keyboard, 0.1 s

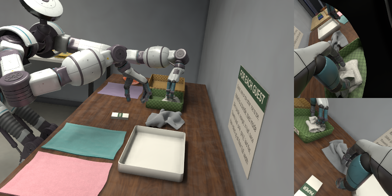R -13 472 1318, 0 100 -1, 98 0 18, 49, tips 21 23 153, 30 93 154, 6 93 154. L 194 533 1619, -4 100 0, 24 1 97, 45, tips 22 -25 153, 30 -90 154, 6 -91 154. Base. Camera 1402, 3 33 94, 100 -9 0

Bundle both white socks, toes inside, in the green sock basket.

R> x1 L> r4
